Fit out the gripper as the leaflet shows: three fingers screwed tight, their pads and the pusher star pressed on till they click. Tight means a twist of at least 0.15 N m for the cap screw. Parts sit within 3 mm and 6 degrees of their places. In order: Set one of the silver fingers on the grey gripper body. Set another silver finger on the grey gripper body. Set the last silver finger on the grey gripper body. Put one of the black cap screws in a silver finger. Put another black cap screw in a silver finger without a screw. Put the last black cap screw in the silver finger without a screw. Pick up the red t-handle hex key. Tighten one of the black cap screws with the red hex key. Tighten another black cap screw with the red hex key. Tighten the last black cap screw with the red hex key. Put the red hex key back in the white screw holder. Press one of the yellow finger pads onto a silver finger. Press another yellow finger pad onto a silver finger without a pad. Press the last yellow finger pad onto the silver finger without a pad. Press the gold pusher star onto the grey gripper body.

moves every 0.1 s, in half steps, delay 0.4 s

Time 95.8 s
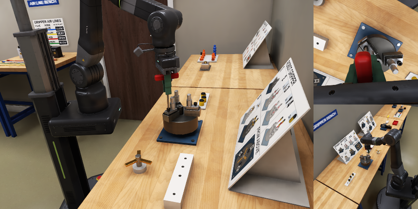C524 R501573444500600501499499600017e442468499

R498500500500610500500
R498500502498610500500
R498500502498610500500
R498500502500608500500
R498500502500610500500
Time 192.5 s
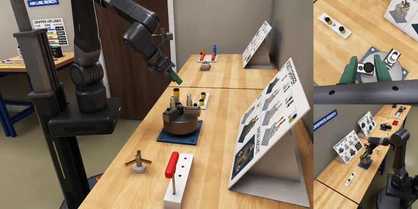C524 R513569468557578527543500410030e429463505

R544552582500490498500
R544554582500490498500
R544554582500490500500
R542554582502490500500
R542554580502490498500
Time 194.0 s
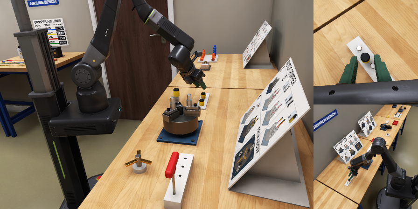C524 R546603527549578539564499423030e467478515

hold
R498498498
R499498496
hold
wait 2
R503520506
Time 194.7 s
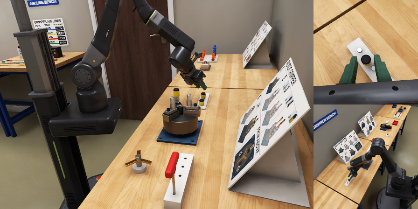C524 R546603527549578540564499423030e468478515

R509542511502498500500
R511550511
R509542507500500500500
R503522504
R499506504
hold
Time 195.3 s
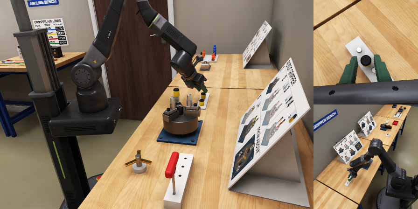C524 R548610529548578541564500423030e474482515

hold
R498498500500500500469
hold
hold
hold
hold
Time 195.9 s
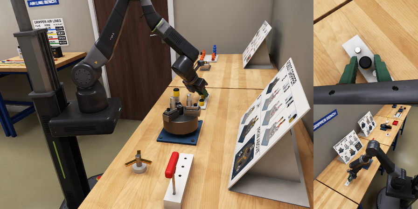C524 R549613530548578540564500423030e477484515

hold
R498484500
R499468496
R492458481500502500500
R485456462500504500500
R476452436500506500500
R470448419500508500500
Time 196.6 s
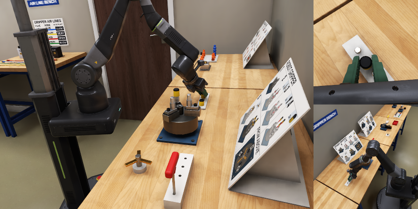C524 R549611529548578540564500423022e474482515

R467446411500508500500
R466448409498508500500
R468450409498510502500
R468450409500510502500
R466450409500510500500
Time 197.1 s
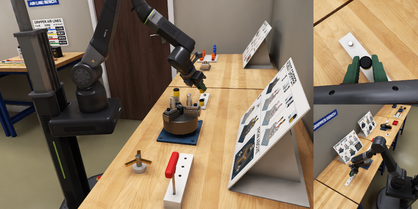C524 R543598514550578538560500420022e461474509

R466450407500510500500
R468450409498508500500
R468452409498508500500
R466454409500510500500
R466458407500510500500
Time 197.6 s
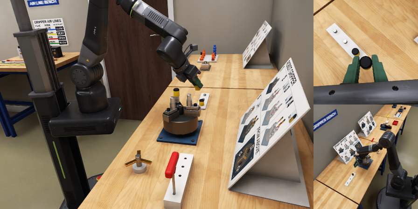C524 R534585489553578533553501415022e448469502

R467466411500510500500
R470478419500508500500
R479498445
R488514470498504500500
R495512489
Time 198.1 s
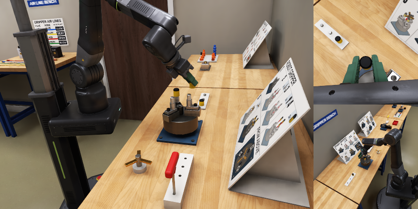C524 R526573463556578529545500411022e440467496

R498504498
hold
hold
hold
hold
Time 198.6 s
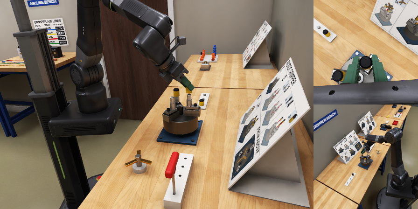C524 R522573452557578526541500409022e440468493

R499498504
R499498506
hold
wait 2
R498504502
R498508502
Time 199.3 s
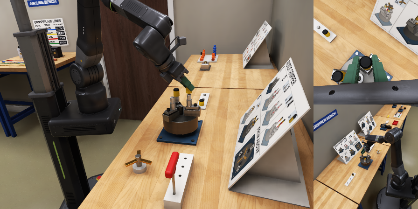C524 R522573453557578526541500409022e440468493

R498516502
R498520502
R500522502
R498522502
R498520502
R498516502
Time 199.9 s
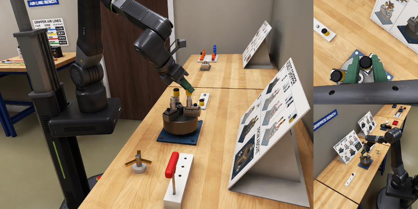C524 R522576453557578526541500409022e442469491

hold
R498506502
R498500502
R498496502
R498494502
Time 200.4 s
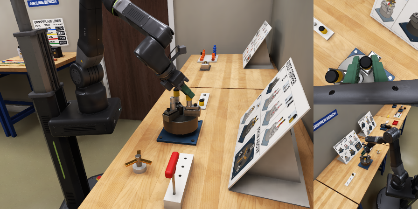C524 R522580453558578526541500409022e444470490

hold
R498494502500500500500
hold
R498498502
hold
hold
hold
R498498502500500500515
R498498502500500500509
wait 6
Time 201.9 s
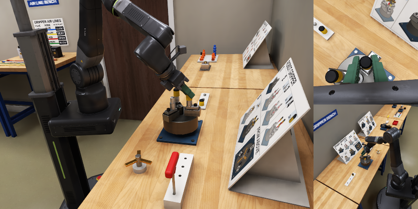C524 R522580453557578526541500409027e444470490

R498486502
R497470504
R501462508
R504462517500498500500
R510474534500496500500
R515490550500496500500
R521512571500494500500
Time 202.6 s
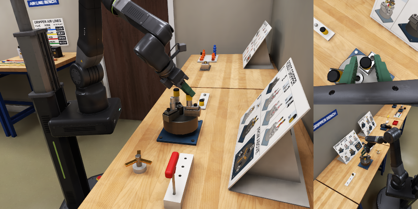C524 R522576453557578526541500409031e441469492

R523528582500492500500
R525542584500492500500
R525548584500494500500
R525552584500494500500
R523552582500492500500
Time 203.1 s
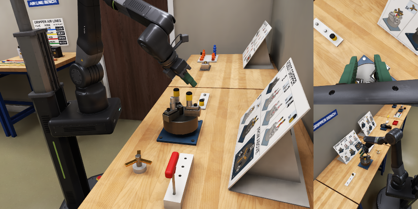C524 R526574466556578528545500411031e441467498

R524552580500492500500
R524552580500494500500
R522552578500494500500
R521552571500494498500
R517544555500496498500
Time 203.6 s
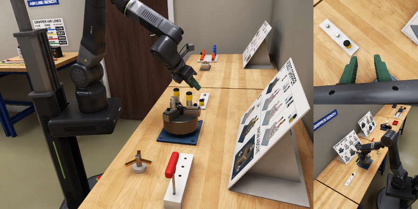C524 R533588488554578532551500414031e452471502

R511530536500498500500
R506514517
hold
hold
hold
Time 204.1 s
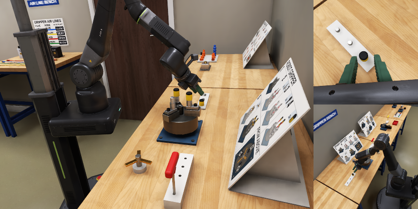C524 R539602506552578534555500417031e463476506

hold
hold
R498498500
R498498498
hold
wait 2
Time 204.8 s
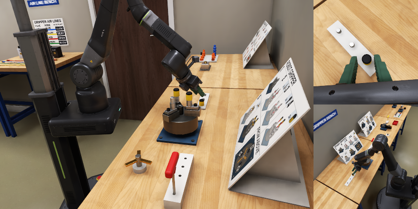C524 R540603507552578534555500417031e464476506

R503522506
R511542510500498500500
R515550510
R511542508
R505524505
hold
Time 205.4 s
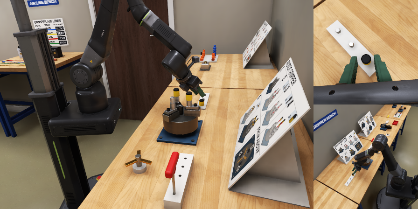C524 R540606508552578535555500417031e468479505

hold
R498498500500500500469
hold
R498500502
hold
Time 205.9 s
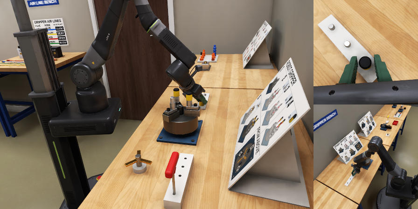C524 R543613509552578535556500417031e473483504

hold
hold
hold
hold
R498482500
R498464498
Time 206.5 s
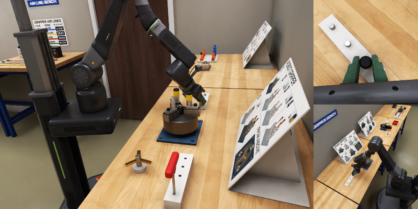C524 R543614509551578535556500417022e474483504

R491450489500504500500
R483440476500508500500
R470430454500510500500
R460426438500512500500
R455426429498512500500
R451430425498512502500
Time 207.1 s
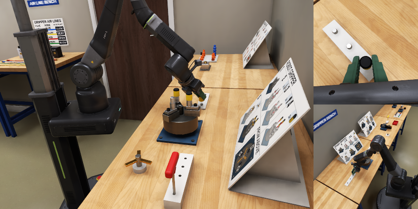C524 R541604506553578534554500416022e465477506

R452434423500514502500
R452436421500514500500
R450438421500512500500
R450438421500512500500
R450438421498514500500
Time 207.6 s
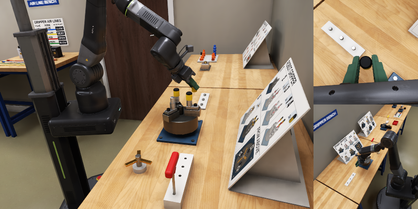C524 R530584487556579527543500410022e444467504

R450442421498514500500
R450454421500512500500
R452470419500512500500
R460498434500510500500
R470526454500508500500
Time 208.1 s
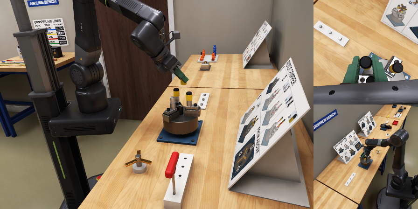C524 R516568465559578520532500405022e429463505

R483544474500506500500
R492546487498506500500
R496528497
R498508502500502500500
hold
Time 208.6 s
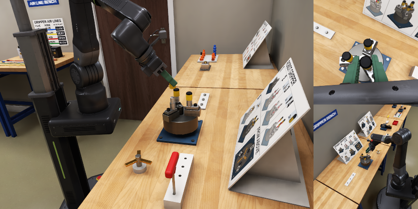C524 R507569449561578515524500403022e428464499

hold
hold
hold
R502500502
R501500504
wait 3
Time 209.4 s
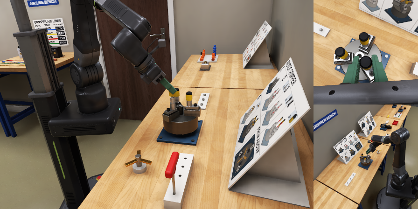C524 R506573448561578514522500402022e430465498

R498502502
R498508502
R498516502
R498522502
R498522502
R500522502
